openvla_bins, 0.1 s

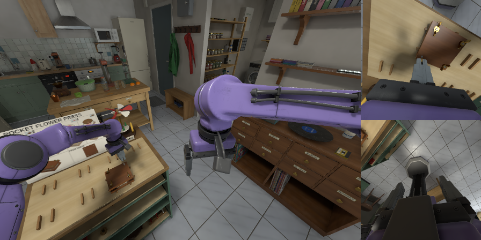R 73 133 353, 0 82 57, 99 -8 12, 94. L -323 210 691, -1 82 57, -64 44 -64, 2. Camera 1537, 0 -82 -57

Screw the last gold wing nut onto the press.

128 128 128 128 128 128 255 128 128 128 128 127 127 1
